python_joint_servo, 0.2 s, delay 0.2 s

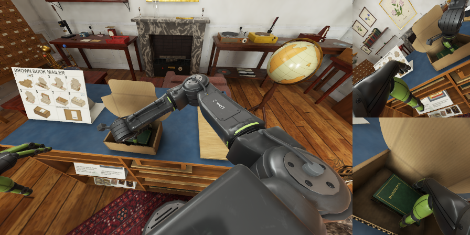R joints 86 16 -107 99 53 -95 128, 485 -61 873, 2 0 -100, 77 -63 1, 96, tips 15 -10 124, 21 103 125, 4 103 125, -13 104 122, -28 102 103. L joints 9 54 10 136 67 -72 8, 411 250 1032, 30 -16 -94, -81 49 -34, 96, tips 15 12 123, 21 -106 124, 4 -106 126, -13 -107 121, -28 -104 102. Torso joints 418. Base. Head -31 47. Camera 86 -36 1392, 58 -36 -73, -52 -85 0
right.servo_j([1.509, 0.274, -1.875, 1.731, 0.921, -1.653, 2.237])
right.gripper.move(0.096)
right.move_thumb(0.015, -0.010, 0.124)
right.move_index(0.021, 0.103, 0.125)
right.move_middle(0.004, 0.103, 0.125)
right.move_ring(-0.013, 0.104, 0.122)
right.move_little(-0.028, 0.102, 0.103)
left.servo_j([0.163, 0.943, 0.169, 2.371, 1.162, -1.264, 0.131])
left.gripper.move(0.096)
left.move_thumb(0.015, 0.012, 0.123)
left.move_index(0.021, -0.106, 0.124)
left.move_middle(0.004, -0.106, 0.126)
left.move_ring(-0.013, -0.107, 0.121)
left.move_little(-0.028, -0.104, 0.102)
torso.move(0.418)
base.move(0.000, 0.000, 0.000)
head.move(-0.549, 0.819)

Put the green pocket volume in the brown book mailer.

right.servo_j([1.535, 0.282, -1.848, 1.748, 0.946, -1.677, 2.220])
right.move_thumb(0.014, -0.010, 0.124)
right.move_index(0.021, 0.104, 0.124)
right.move_little(-0.028, 0.102, 0.104)
left.move_thumb(0.015, 0.011, 0.123)
left.move_index(0.021, -0.106, 0.125)
